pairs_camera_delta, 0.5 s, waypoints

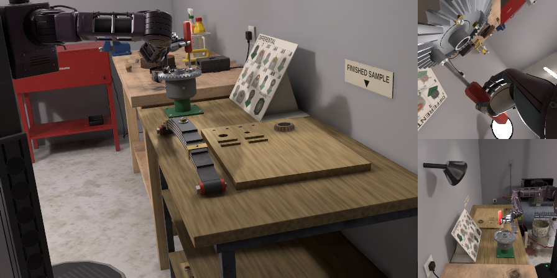R -87 -367 1921, 88 -29 36, -44 -25 86, 22, tips 15 21 105, 21 56 106, 4 56 106, -8 36 47, -18 35 42. Base. Camera 514, -7 -95 -31

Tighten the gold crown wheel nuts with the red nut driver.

position x=+0 y=+0 z=+0 rotation rx=+0.1 ry=+0.6 rz=+0.2 grip=-16 thumb thumb_x=+0 thumb_y=+21 thumb_z=-6 index index_x=-2 index_y=-10 index_z=-3 middle middle_x=+0 middle_y=-10 middle_z=-4 ring ring_x=+0 ring_y=+0 ring_z=+0 little little_x=+0 little_y=+0 little_z=+0 | base forward=+0 left=+0 turn_left=+0.0
